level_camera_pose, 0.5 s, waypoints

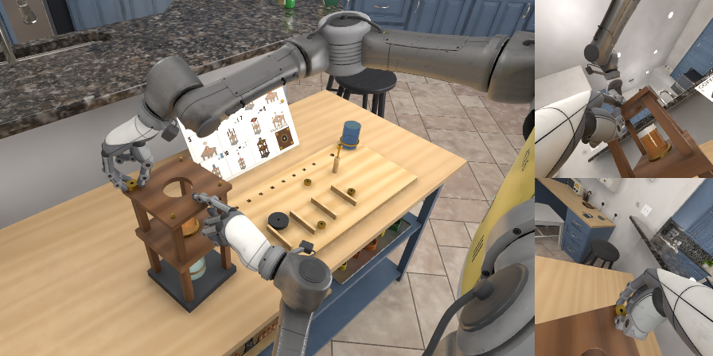R -259 516 584, 0 100 0, -100 0 -9, 12, tips 17 37 133, 27 68 135, 6 64 132, -11 44 68. L -107 585 523, -75 49 44, 43 87 -24, 0, tips 27 -85 102, 31 -119 131, 5 -44 70, -11 -40 63. Base. Camera 836, 2 65 76, 100 -2 0
R435629396500600500400500491012t500500500i500500500m500500500r500500500 L473646381425549544543587476000t500500500i500500500m500500500r500500500 B500500500

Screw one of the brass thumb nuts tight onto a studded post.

R435629396500600500400500495000t501516494i497488496m501499501r500501494 L473648381425550544543586474000i498521505m500500499
